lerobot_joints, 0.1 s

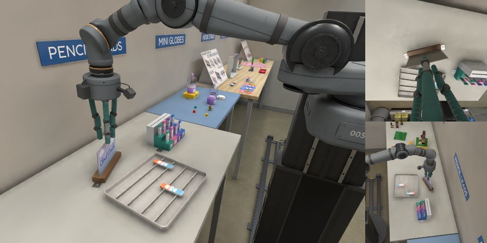R joints 63 20 70 49 -19 70 -63, 196 -648 949, 1 -3 -100, -64 -77 2, 30. Torso joints 880. Base. Camera 639 -190 1293, -83 -36 -43, -43 90 5
{"j1.pos": 63.3, "j2.pos": 19.6, "j3.pos": 69.5, "j4.pos": 49.1, "j5.pos": -19.0, "j6.pos": 70.2, "j7.pos": -62.8, "grip.pos": 23, "t1.pos": 880.2, "forward.pos": 0.0, "left.pos": 0.0, "turn_left.pos": 0.0}

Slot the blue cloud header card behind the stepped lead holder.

{"j1.pos": 62.3, "j2.pos": 21.3, "j3.pos": 70.3, "j4.pos": 50.7, "j5.pos": -17.0, "j6.pos": 66.1, "j7.pos": -62.6, "grip.pos": 23, "t1.pos": 880.1, "forward.pos": 0.0, "left.pos": 0.0, "turn_left.pos": 0.0}
